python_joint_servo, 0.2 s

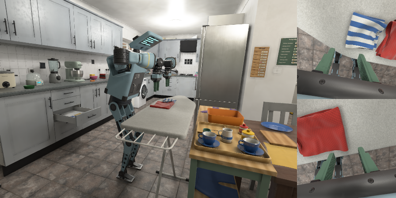R joints 125 63 -106 129 96 -85 65, 369 -271 1030, 1 0 -100, 0 -100 0, 52. L joints 118 29 -97 120 96 -84 90, 371 84 1031, 2 0 -100, 0 -100 0, 52. Torso joints 475. Base. Camera 734 -1431 1207, -34 92 -20, 94 35 3
right.servo_j([2.178, 1.095, -1.845, 2.246, 1.675, -1.484, 1.128])
right.gripper.move(0.052)
left.servo_j([2.062, 0.514, -1.698, 2.099, 1.682, -1.460, 1.567])
left.gripper.move(0.052)
torso.move(0.475)
base.move(0.000, 0.000, 0.000)

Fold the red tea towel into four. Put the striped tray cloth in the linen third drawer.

right.servo_j([2.124, 1.074, -1.859, 2.209, 1.632, -1.436, 1.114])
right.gripper.move(0.048)
left.servo_j([2.019, 0.504, -1.721, 2.066, 1.632, -1.432, 1.548])
left.gripper.move(0.048)
